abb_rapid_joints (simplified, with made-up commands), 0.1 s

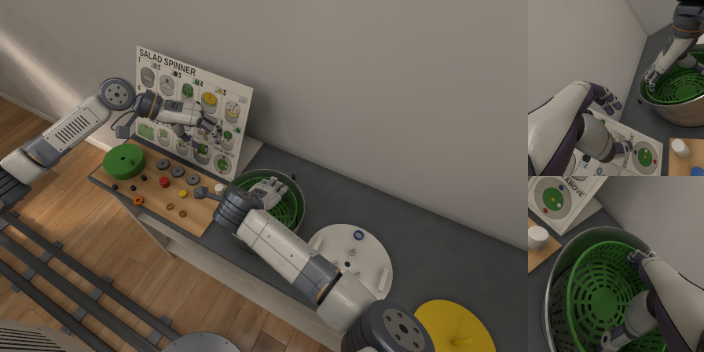R joints 54 20 -83 99 21 -81 74, 524 -4 69, -2 -6 -100, 100 8 -3, 96, tips 13 -24 114, 21 130 107, 4 130 108, -12 131 105, -31 125 83. L joints 33 43 -27 95 86 -60 -40, 582 186 197, 17 -30 -94, -47 81 -34, 50, tips 15 -14 125, 24 -80 125, 6 -79 125, -10 -40 66, -21 -39 59. Torso joints 811. Base. Camera 241 -194 753, 47 29 -83, 49 -87 -2
T_ROB_R: MoveAbsJ [54.4,20.3,-83.1,98.9,21.3,-81.4,73.9], v10, fine, tool0;
T_ROB_R: g_MoveTo 96.0;
T_ROB_R: Set_thumb [13.0,-23.6,114.4];
T_ROB_R: Set_index [21.4,129.8,107.1];
T_ROB_R: Set_middle [3.6,130.4,108.4];
T_ROB_R: Set_ring [-12.0,130.7,104.8];
T_ROB_R: Set_little [-30.9,125.0,83.2];
T_ROB_L: MoveAbsJ [32.6,42.7,-26.6,95.5,86.3,-60.1,-40.0], v10, fine, tool0;
T_ROB_L: g_MoveTo 50.1;
T_ROB_L: Set_thumb [15.1,-14.4,124.7];
T_ROB_L: Set_index [24.1,-79.5,125.2];
T_ROB_L: Set_middle [6.1,-79.4,125.1];
T_ROB_L: Set_ring [-9.7,-40.4,65.8];
T_ROB_L: Set_little [-21.4,-38.7,59.3];
Set_torso [810.7];
Set_base [0.0,0.0,0.0];

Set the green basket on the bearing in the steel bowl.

T_ROB_R: MoveAbsJ [54.7,20.5,-82.7,99.8,21.6,-82.0,73.8], v40, fine, tool0;
T_ROB_R: Set_thumb [25.2,-57.2,79.0];
T_ROB_R: Set_index [21.2,130.2,106.4];
T_ROB_R: Set_middle [6.8,148.6,93.4];
T_ROB_R: Set_ring [-22.9,149.6,86.6];
T_ROB_R: Set_little [-31.1,126.0,82.8];
T_ROB_L: MoveAbsJ [32.5,42.8,-26.5,95.7,86.3,-60.1,-39.9], v10, fine, tool0;
T_ROB_L: g_MoveTo 49.9;
T_ROB_L: Set_thumb [14.9,-14.0,124.7];
T_ROB_L: Set_index [24.1,-80.2,125.2];
T_ROB_L: Set_middle [6.0,-79.9,125.1];
T_ROB_L: Set_ring [-9.8,-40.4,65.4];
T_ROB_L: Set_little [-21.1,-38.6,59.2];
Set_base [0.0,-0.1,0.0];
